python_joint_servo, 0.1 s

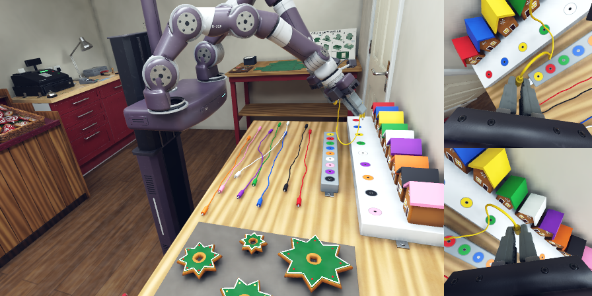R joints -30 37 45 44 132 -27 16, 635 49 1029, 63 -3 -78, 61 -60 52, 12. L joints 0 36 7 108 94 -3 38, 554 199 1025, 47 5 -88, -65 -66 -38, 12. Torso joints 802. Base. Camera 543 -915 1359, -36 83 -43, 93 34 -11
right.servo_j([-0.515, 0.651, 0.787, 0.776, 2.298, -0.468, 0.272])
right.gripper.move(0.012)
left.servo_j([-0.005, 0.628, 0.128, 1.892, 1.636, -0.056, 0.661])
left.gripper.move(0.012)
torso.move(0.802)
base.move(0.000, 0.000, 0.000)

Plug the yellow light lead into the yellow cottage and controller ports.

right.servo_j([-0.549, 0.735, 0.739, 0.708, 2.369, -0.409, 0.352])
right.gripper.move(0.000)
left.servo_j([0.037, 0.335, 0.698, 1.582, 1.670, 0.069, 0.708])
left.gripper.move(0.000)
